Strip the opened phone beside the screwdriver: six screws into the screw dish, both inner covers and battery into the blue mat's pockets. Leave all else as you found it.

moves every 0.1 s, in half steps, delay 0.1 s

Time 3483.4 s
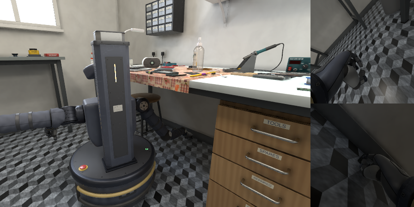C517 R584713619513598512564482575000t533578595i529612621m506540564r490538559l478537555e519649531 L311648515500600500554501416003t518466607i518440608m507456574r490460566l479461560e305576419

R490504489
R490504489i499496501
R490502489i499495502
R490502489
R490504489i500495502
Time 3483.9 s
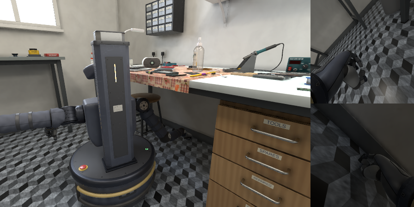C517 R581713616513598512564482575000t533578595i529611621m506540564r490538559l478537555e518651527 L311648515500600500554501416003t518466607i518440608m507456574r490460566l479461560e305576419

R490504489
R490504489
hold
R498504496i500496501
hold
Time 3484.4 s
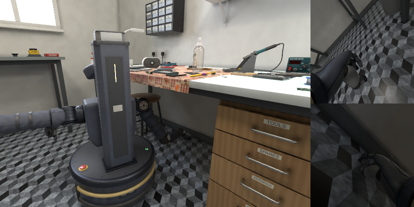C517 R579713614513598512564482575000t533578595i529610621m506540564r490538559l478537555e516652524 L311648515500600500554501416003t518466607i518440608m507456574r490460566l479461560e305576419

hold
hold
R489504491
R479504481
R474504478
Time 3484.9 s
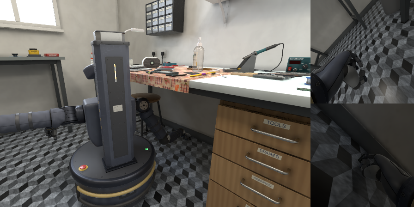C517 R579713613513598512564482575000t533578595i529609621m506540564r490538559l478537555e515652523 L311648515500600500554501416003t518466607i518440608m507456574r490460566l479461560e305576419

R475504479
R475504479i500497501
R475504479
R475504479i499498501
R477504480e490504475
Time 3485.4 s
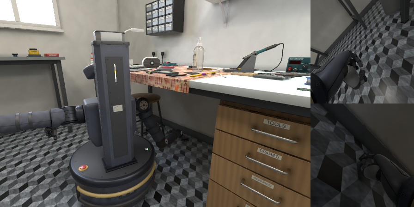C517 R572713608513598512564482575000t533578595i529609621m506540564r490538559l478537555e510655516 L311648515500600500554501416003t518466607i518440608m507456574r490460566l479461560e305576419

R484502487e497500482
Ri500497501e502500494
hold
hold
hold
Re513492494
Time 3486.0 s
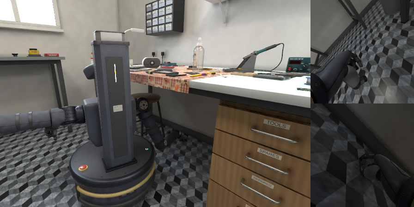C517 R568713606513598512564482575000t533578595i528610621m506540564r490538559l478537555e509656512 L311648515500600500554501416003t518466607i518440608m507456574r490460566l479461560e305576419

Re533482486
Ri501498501e547472483
Re553468484
Re553464489
Re545468493
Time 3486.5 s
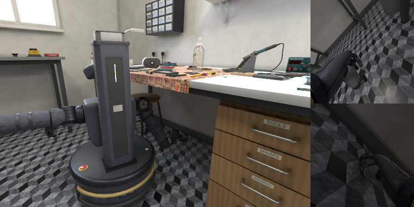C517 R568713605513598512564482575000t533578595i529610621m506540564r490538559l478537555e518651509 L311648515500600500554501416003t518466607i518440608m507456574r490460566l479461560e305576419

R500496500i500497501
R503492502
R513494509
R520498513i499500500
R516502513i500502499
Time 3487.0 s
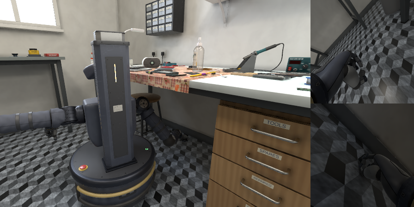C517 R570712606513598511564483575000t533578595i529607622m506540564r490538559l478537555e524646508 L311648515500600500554501416003t518466607i518440608m507456574r490460566l479461560e305576419

R509504508
R502506501
R498506496i500501500
R490504489
R485504483e496502481
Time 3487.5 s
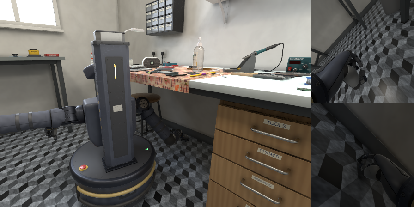C517 R572713607513598511564483575000t533578595i529611621m506540564r490538559l478537555e525646511 L311648515499600500554501416003t518466607i518440608m507456574r490460566l479461560e305576419

R481502481e494502477
R478502479i500497501e488504474
R476502475e485506471
R476502475i500496501e485506471
R476502475e485504471
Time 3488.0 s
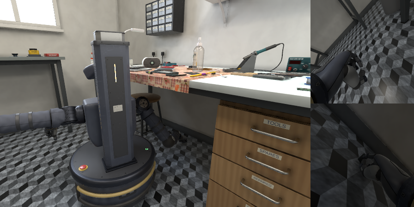C517 R566713602513598512564483575000t533578595i529612621m506540564r490538559l478537555e522647504 L311648515499600500554501416003t518466607i518440608m507456574r490460566l479461560e305576419

R474502474e483504470
R474502474i499497501e483504470
R477502473e484502473
R477502473i499497502e482502472
R474502474e487500472
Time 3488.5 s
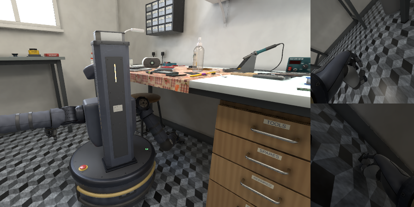C517 R560713595513598512564482575000t533578595i529610621m506540564r490538559l478537555e517648496 L311648515499600500554501416003t518466607i518440608m507456574r490460566l479461560e305576419

R474502474e494494472
R479504477i500497501e494494477
R487504487i500496501e496498488
Ri501498501e499498497
Ri501497501
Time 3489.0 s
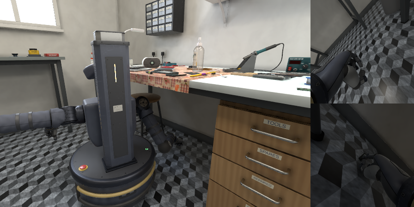C517 R554713589513598512564482575000t533578595i528610621m506540564r490538559l478537555e514648489 L311648515500600500554501416003t518466607i518440608m507456574r490460566l479461560e305576419

hold
hold
R500496500
R500490500
R502484501
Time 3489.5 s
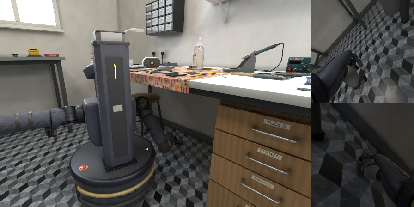C517 R554712589513598512564483575000t533578595i529609622m506540564r490538559l478537555e514648489 L311648515499600500554501416003t518466607i518440608m507456574r490460566l479461560e305576419

R502480501i500501499
R506478502497492501500i500502499
R515472503495482504500
R522466502493474507500
R526464500491470506500
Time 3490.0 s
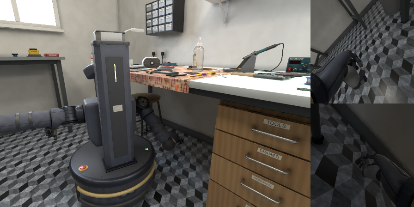C517 R556706589510599510557486581000t533578595i529609621m506540564r490538559l478537555e522642488 L311648515499600500554501416003t518466607i518440608m507456574r490460566l479461560e305576419

R526464500488468507500e585408512
R525464502490468508500e575408520
R523466505490468508500e566410531
R522472510490468508500e557414541
R516482513494468506500e542432541
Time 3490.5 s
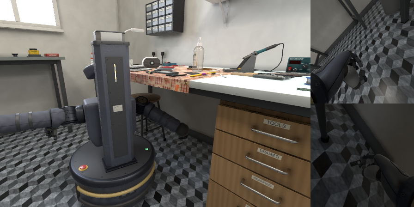C517 R563696589502600502530498595000t533578595i529609621m506540564r490538559l478537555e544617492 L311648515499600500554501416003t518466607i518440608m507456574r490460566l479461560e305576419

R510490514498466503500e523464531
R509496513499466502500e508494522
R507496514500466500500e497516515
R505500515500466500500e489538514
R504502517500464500500e484548518
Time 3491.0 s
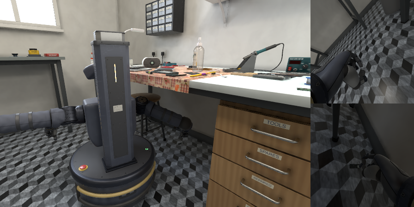C517 R565694593500600500498500600000t533578595i529609621m506540564r490538559l478537555e549610501 L311648515500600500554501416003t518466607i518440608m507456574r490460566l479461560e305576419

R503504518500464500500e482550524
R503502518500464500500e484544532
R503504518500464500500
R504504519500466500500
R504504519500466500500
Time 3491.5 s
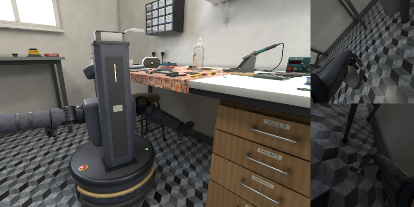C517 R566695598500600500465500594000t533578595i529609621m506540564r490538559l478537555e546621508 L311648515499600500554501416003t518466607i518440608m507456574r490460566l479461560e305576419

R505502518500468500500
R502502511500480500500
R501500503
hold
hold
hold
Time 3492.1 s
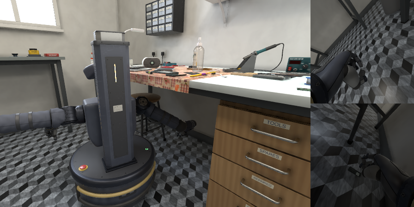C517 R567695601500600500448500586000t533578595i529609621m506540564r490538559l478537555e545622518 L311648515499600500554501416003t518466607i518440608m507456574r490460566l479461560e305576419

Rt500493508i498500501
Rt497473523i493499501m500501503r500500501
Rt490438531i489497502m500502507r500500502l500501501
Rt487425522i491496502m501501507r500501505l501501501
Rt486437506i493497501m501501506l501501504
Rt490463496m500502504
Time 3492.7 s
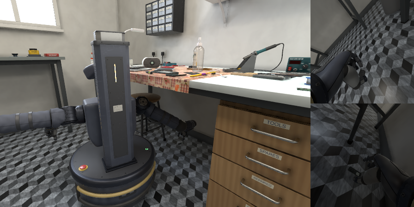C517 R567695601500600500448500586047t523513628i518607623m506541571r490538562l478538556e545622518 L311648515499600500554501416003t518466607i518440608m507456574r490460566l479461560e305576419

Rl500501503
Rr500501501l500501501
Rr500501501
Rr500501501
Rr500501501
Rt500504501i500498500r500501501
R499504502t500515502i499490501
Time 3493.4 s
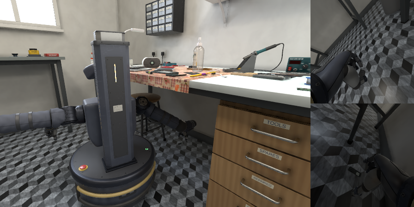C517 R567695601500600500448500586070t515488623i516603625m506543574r490540565l479539559e545622518 L311648515499600500554501416003t518466607i518440608m507456574r490460566l479461560e305576419

R497510505t500517499i499488501
R497512508503500499500t500514495
R497512508t500511489i500492492
R497514505502498501500t500511485i500491487
R496514507t501512488i501490483
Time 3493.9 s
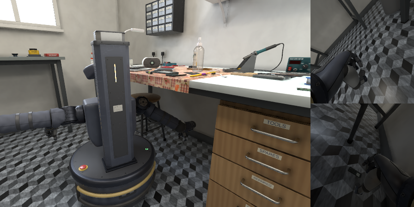C517 R566698603500600501448499586040t515510617i515586622m506543574r490540566l479539559e544624519 L311648515499600500554501416003t518466607i518440608m507456574r490460566l479461560e305576419

R496514507t501513492i501491488
R497512508502500501500i502490494
R498512506i501491499
R497514505t500501499i500500499
R497514505t500497500i500502500
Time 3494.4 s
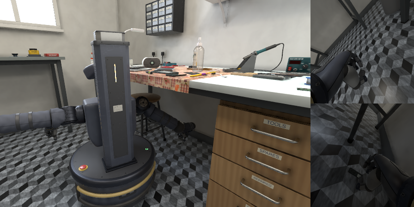C517 R565702604499600502448498585018t517524606i517570608m506543574r490540566l479539559e543626523 L311648515499600500554501416003t518466607i518440608m507456574r490460566l479461560e305576419

R497514508502500501500t500499500i500498500
R498514506t500498500i500499500
R498512503t500502499i500497499m500500499r500500499l500500499
R499512502t500501500i500499500m501500500r500500501l501500500
R499514502t500502500i500497500m500500499r500500499
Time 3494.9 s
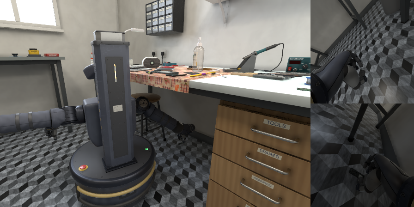C517 R565706606498600503448497585019t517523606i517571607m506543574r490540565l478539559e541629526 L311648515499600500554501416003t518466607i518440608m507456574r490460566l479461560e305576419

R500514500t500503500i500496499m500500497r500500497l500501498
R500512500t500499500i500500501m500500501r500500501l500500501
R500512500t501500501i500501501r500500501l500500501
R500514500m500500502
R500512500
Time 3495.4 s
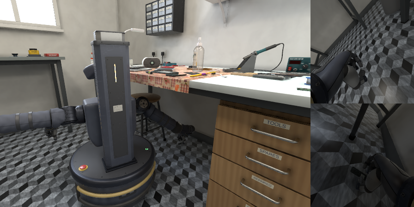C517 R565710606498600503448497585017t517524606i517569608m506543574r490540566l479539560e539630528 L311648515499600500554501416003t518466607i518440608m507456574r490460566l479461560e305576419

R500512500
R500508500
R500504500
hold
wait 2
R500504500502500501500
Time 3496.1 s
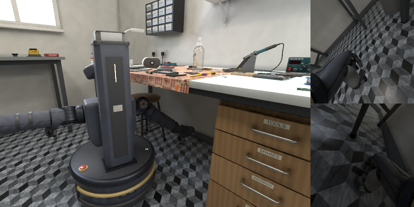C517 R565712606498600503448497585017t518525607i517569608m506543574r490540566l479539560e538631530 L311648515499600500554501416003t518466607i518440608m507456574r490460566l479461560e305576419

R500506500503500502500
R501506498503500502500
R500506500
R500506500
R500506500t499500500
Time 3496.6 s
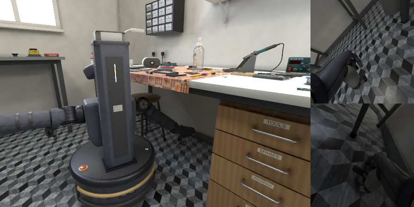C517 R565713606497600505448494585017t518525607i517569608m506543574r490540566l479539560e537632531 L311648515500600500554501416003t518466607i518440608m507456574r490460566l479461560e305576419

hold
hold
Rt498500501
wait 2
Rt499505501i500495500
hold
Ri501495500
Rt500504500i501495500
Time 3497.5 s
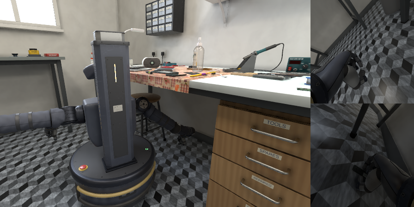C517 R565713606498600504448495585014t518526606i517566608m506543574r490540566l479539560e537632531 L311648515500600500554501416003t518466607i518440608m507456574r490460566l479461560e305576419

Ri501495500
Ri501495500
R497506501t499504500i500494500
Rt500501500i500498499
Rt499503498i500496497m500500498r500500498l500500498
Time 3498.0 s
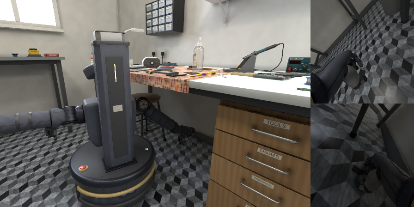C517 R565713606497600505448495585009t518528607i518560609m506543574r490540566l479539560e537632531 L311648515500600500554501416003t518466607i518440608m507456574r490460566l479461560e305576419

Rt500504498m500500497r500500497
Rm500500497l501500497
Rt500503499m500500497r500500497
Rm500500497r500500497l501501498
Rm500500497l500500498
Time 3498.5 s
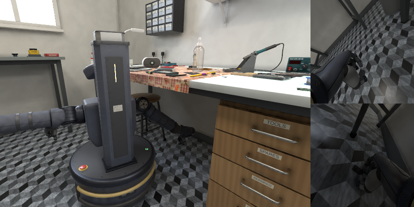C517 R565713606498600505448495585008t518529607i518562609m506543571r490540563l479539557e537632531 L311648515500600500554501416003t518466607i518440608m507456574r490460566l479461560e305576419

Rm500500497r500500497l500500498
R497504501t499501499m500500497r500501498l500500498
R497502501m500501498
R498498499i501495498l500501499
R498496499i501496498r499501500
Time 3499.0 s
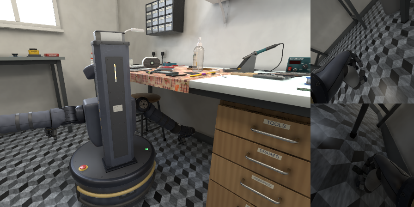C517 R565713606497600505447495585009t518529607i518562608m506544566r491541559l479540554e537632531 L311648515500600500554501416003t518466607i518440608m507456574r490460566l479461560e305576419

R500494500m500500501l500501500
R500492500l500500501
R500492500r500500501
R500492500m500500501
Rt499501499
